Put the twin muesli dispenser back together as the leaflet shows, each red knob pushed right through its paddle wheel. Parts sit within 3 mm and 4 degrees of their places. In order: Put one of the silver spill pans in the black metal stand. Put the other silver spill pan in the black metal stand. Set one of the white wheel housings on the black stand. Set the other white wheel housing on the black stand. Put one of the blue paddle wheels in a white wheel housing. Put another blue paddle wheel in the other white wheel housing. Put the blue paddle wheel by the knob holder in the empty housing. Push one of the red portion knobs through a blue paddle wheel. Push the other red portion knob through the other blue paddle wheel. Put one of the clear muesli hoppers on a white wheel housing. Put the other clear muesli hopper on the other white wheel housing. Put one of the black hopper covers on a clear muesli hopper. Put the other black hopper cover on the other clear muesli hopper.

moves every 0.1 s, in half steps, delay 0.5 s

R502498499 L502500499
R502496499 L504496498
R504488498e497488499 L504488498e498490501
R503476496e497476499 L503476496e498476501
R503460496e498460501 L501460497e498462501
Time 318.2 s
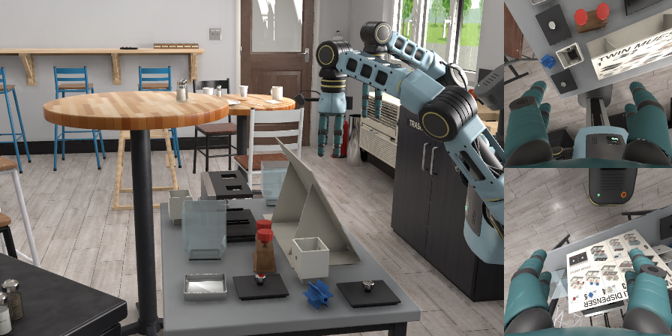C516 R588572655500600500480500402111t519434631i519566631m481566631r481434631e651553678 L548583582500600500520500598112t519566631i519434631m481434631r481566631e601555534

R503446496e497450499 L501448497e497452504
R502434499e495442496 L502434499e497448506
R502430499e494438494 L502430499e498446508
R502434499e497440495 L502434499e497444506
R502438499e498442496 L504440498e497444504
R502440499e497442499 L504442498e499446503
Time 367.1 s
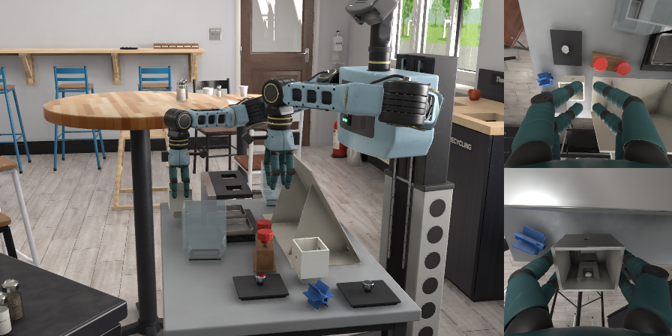C516 R443633670499600500519500402077t519453631i519547631m481547631r481454631e504582719 L516604577500600500481500598014t519515631i519485632m481485631r481515631e577549530

R617430518500502496500e523440574
R637458520501502493500e530452575
R640482521501502490500e533470568 Le496504502
R625500520500502488500
R596516516
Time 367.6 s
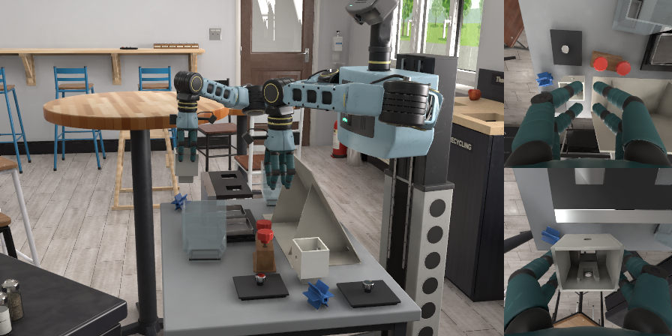C516 R450607671494600499517500401077t519453631i519547631m481547631r481453631e504574726 L516604577500600500481500598014t519515631i519485632m481485631r481515631e577549530

R563530511501500490500
R537532505
R519524501
hold
hold
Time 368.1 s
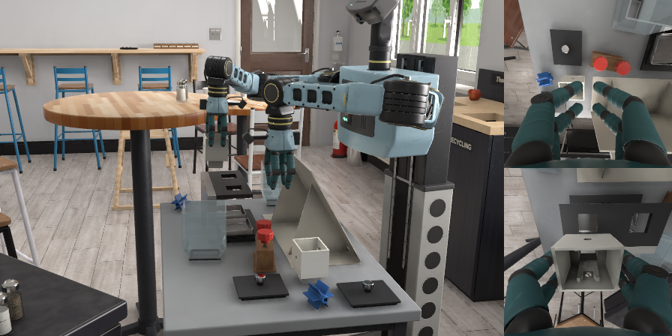C516 R476599674496600499516500401077t519453631i519547631m481547631r481453631e510566742 L516604577500600500481500598014t519515631i519485632m481485631r481515631e577549530

hold
R503498501
hold
R501502502
R501508502499500503500
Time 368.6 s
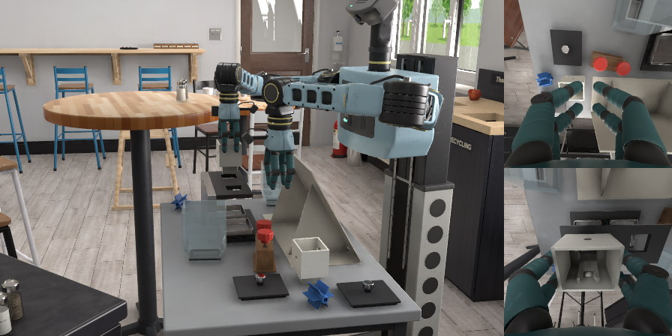C516 R482603675500600500516500401077t519453631i519547631m481547631r481453631e512567743 L516604577500600500481500598014t519515631i519485632m481485631r481515631e577549530

R500514500
R500520500
R503522501
R503526501
R503528501501500502500
R503530501
R503528501
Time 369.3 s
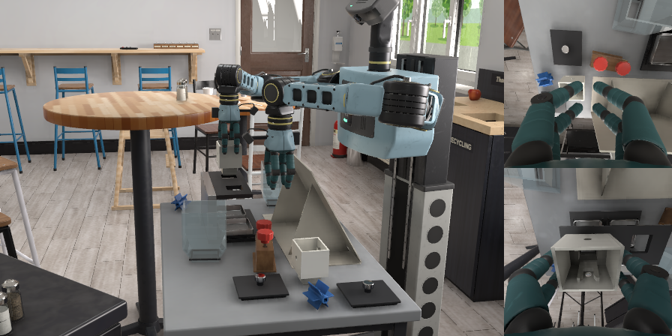C516 R482605675499600500516500401077t519453631i519547631m481547631r481453631e512567744 L516604577500600500481500598014t519515631i519485632m481485631r481515631e577549530

R503524501
R503518501
hold
hold
hold
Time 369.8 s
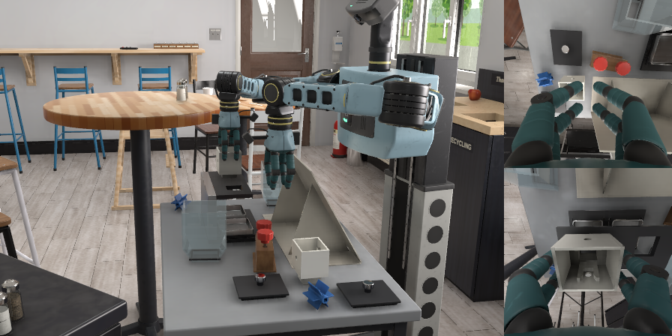C516 R482610675499600500516500401077t519453631i519547631m481547631r481453631e513569744 L516604577500600500481500598014t519515631i519485632m481485631r481515631e577549530

R502500499t500519499i500469497m500469497r500530497 L516518491t500506500i500494500m500495500r500506500
Rt500506500i500489500m500490500r500510500 L532542480500498500500t500518500i500482500m500483500r500518500
R502498499t500499500i500501500m500501500r500499500 L558572464t500528500i500471500m500472500r500529500
R502494499t500497500i500503500m500503500r500497500 L577594453t500534500i500464500m500464500r500536500
R503474501t500495500i500505500m500505500r500496500 L588600453t500529499i500469499m500469499r500531499
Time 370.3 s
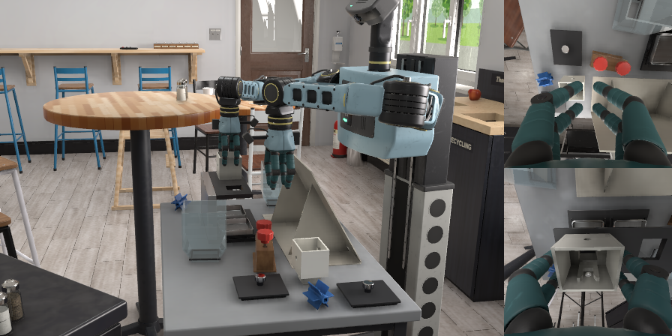C516 R482614675498600500516500401077t519453631i519547631m481547631r481453631e513570745 L516604577500600500481500598014t519515631i519485632m481485631r481515631e577549530

R500452500t500491500i500509500m500510500r500491500 L588596461
R486440503497500499500m500507500 L572586476500502500500
R463442511t500496500i500505500r500495500 L548572487t500502500
R425456521495498496500 L526548497
R394476531495494496500 L512526500
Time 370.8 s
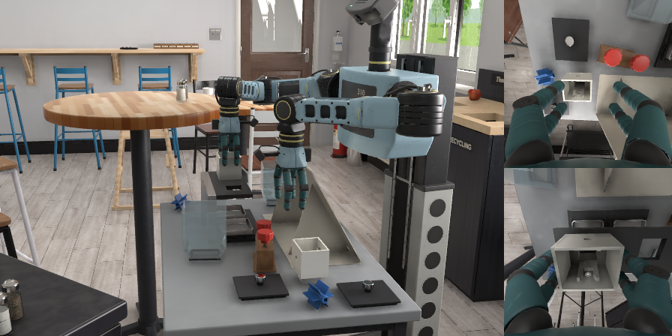C516 R482613675499600500516500401083t519450631i519550631m481550631r481450631e513570745 L524616571500600500480500598079t519549632i519454633m481454632r481546632e584554527

R384510541498486496500
R391540547502480499500
R414560547504476503500e492508486
R442566544506476506500
R466548530506482506500
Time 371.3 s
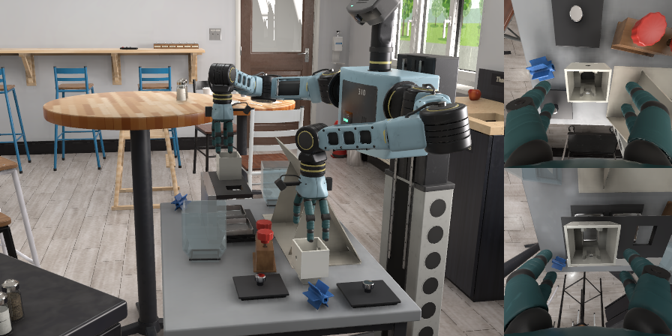C516 R475603677500600498516498401099t519442631i519557631m481557631r481443631e512568743 L535631567500600500481500598105t519561631i519440631m481440631r481560631e596560523

R485528518
R495512507
hold
hold
hold
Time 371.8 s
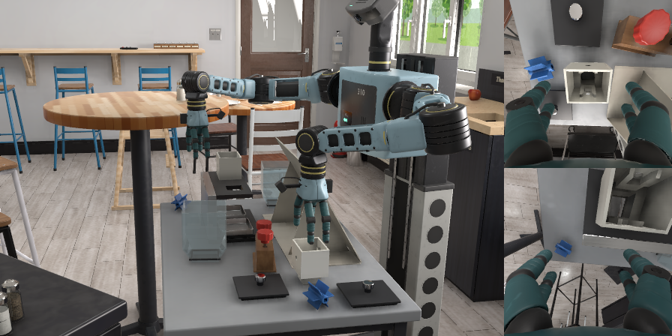C516 R456612685502600499529498404099t519442631i519558631m481557631r481443631e509569739 L535631567500600500481500598105t519560631i519440631m481440631r481560631e597561523

L500514500
L500530500
L501548502
L503558501
L503554501
L503544501500500500500
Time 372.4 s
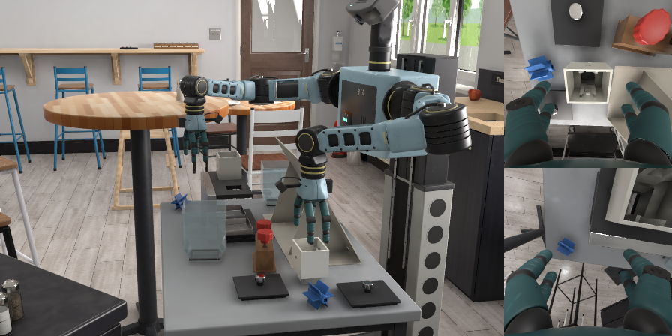C516 R455614687500600500532500405099t519442631i519558631m481557631r481443631e509569739 L535631567500600500481500598105t519560631i519440631m481440631r481560631e596561523

L503528501
hold
L503506501
hold
hold
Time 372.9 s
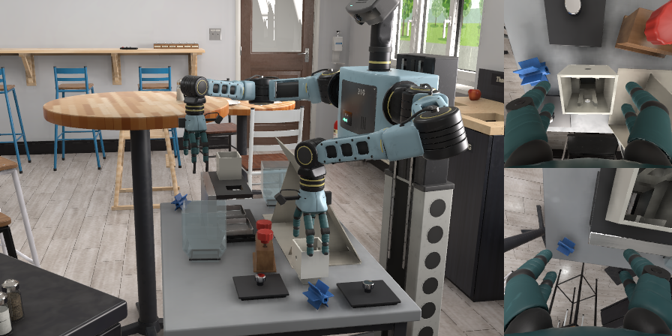C516 R455614686500600500532500405099t519442631i519558631m481557631r481443631e509569740 L535641567500600500481500598105t519560631i519440631m481440631r481560631e594564524

hold
Lt500494500i500506500m500506500r500493500
Lt500488500i500512500m500512500r500487500
Lt500488500i500511500m500512500r500488500
Lt500490500i500511500m500511500r500490500
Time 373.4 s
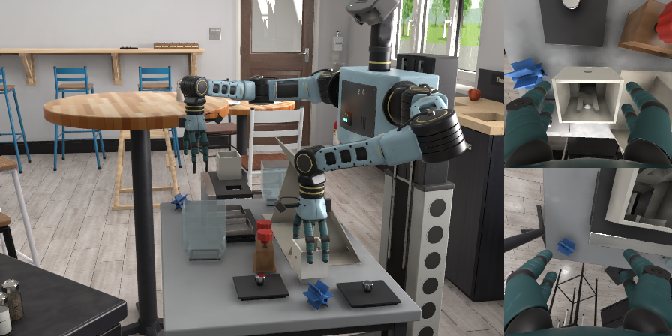C516 R455614687500600500532500405099t519442631i519558631m481557631r481443631e509569740 L535644567500600500481500598105t519560631i519440631m481440631r481560631e594564524

Lt500491501i500513501m500514501r500486501
Lt500477499i500534497m500535497r500465497
Lt500464494i500553487m500553486r500447486
Lt500464493i500554485m500554484r500446484
L501494502t500467494i500552487m500552486r500449486
L500472500t500470496i500547490m500548489r500454489
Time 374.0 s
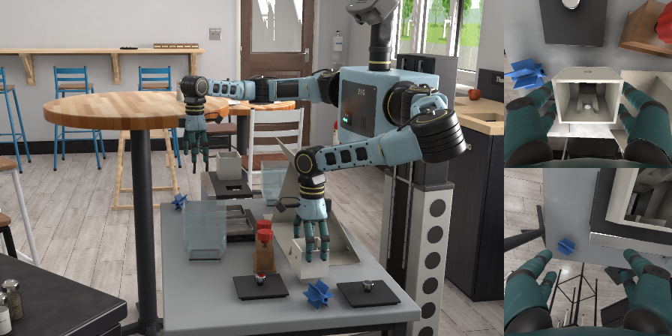C516 R455614687500600500532500405099t519442631i519558631m481557631r481443631e509569740 L535644567500600500481500598080t519548631i519451631m481452631r481548631e594564524

L496444502t500473497i500543492m500544492r500458491e499476498
L481406506t500475497i500540493m500541493r500461493
L461376512501498497500t500477498i500538494m500539494r500463494
L440358528i500537495m500538495r500464494
L426352548503500496500t500478498i500536495m500537495r500465495
L420358574501504497500m500536495
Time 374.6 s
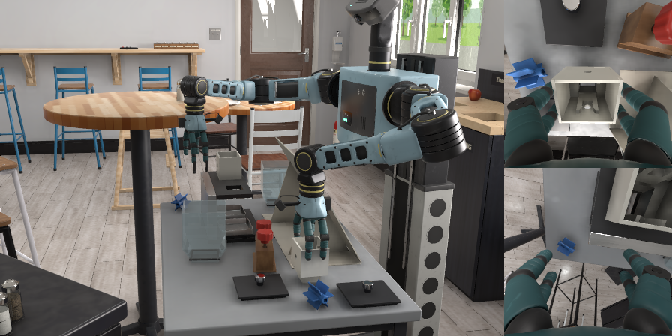C516 R455614686500600500532500405099t519442631i519558631m481557631r481443631e509569740 L535640567500600500481500598077t519545631i519452632m481452631r481546631e594563524

L419368597502506499500
L420386620501506502500r500466495e377442568
L422404637501506502500e374444586
L423428650499506503500i500535495e375452601
L423448659e378464618
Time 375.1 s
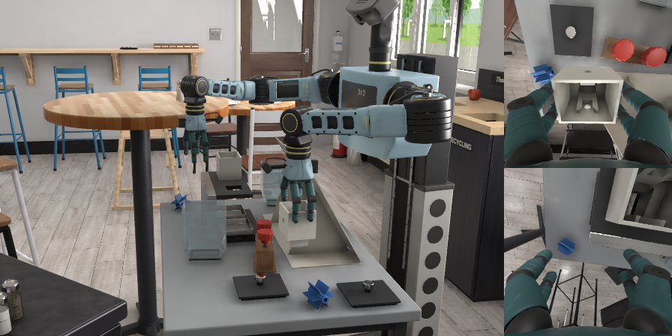C516 R455614686500600500532500405099t519442631i519558631m481557631r481443631e509569739 L524615573502600501480500598078t519546631i519452632m481452631r481546631e584554527

L423466666500504504500e388476628
L424482668e397486641
L425498670
L426512664500500504500
L435522648
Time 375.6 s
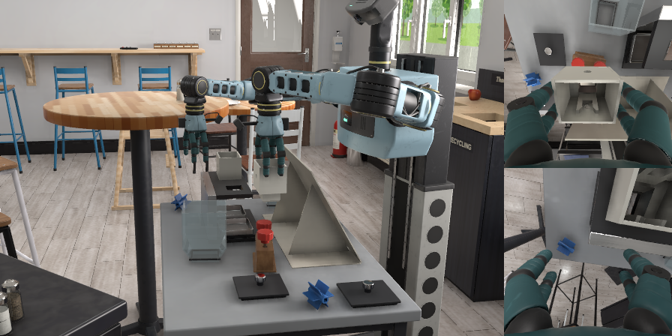C516 R455614687500600500532500405099t519442631i519558631m481557631r481443631e509569740 L507597599502600500484500599078t519546631i519452631m481452631r481546631e559544543

L447530623500498504500
L462540585t500479499i500535496m500535496r500467496
L478546551
L490536524
Lt500478498i500536495m500537495r500465495
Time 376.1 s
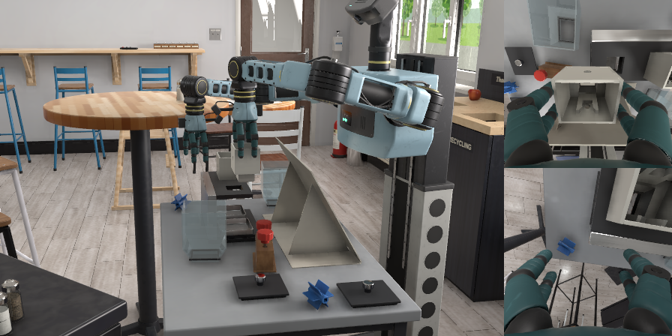C516 R455614687500600500532500405099t519442631i519558631m481557631r481443631e509569740 L492596632501600499485501599078t519546631i519452631m481452631r481546631e541543573

hold
hold
hold
hold
hold
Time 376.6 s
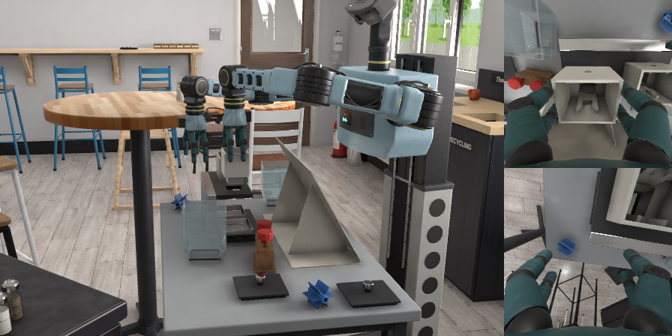C516 R455614687500600500532500405099t519442631i519558631m481557631r481443631e509569740 L487603643501600499484501599078t519546631i519452632m481452631r481546631e538547586

hold
L504498495
hold
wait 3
L502504499501500497500
L502510499
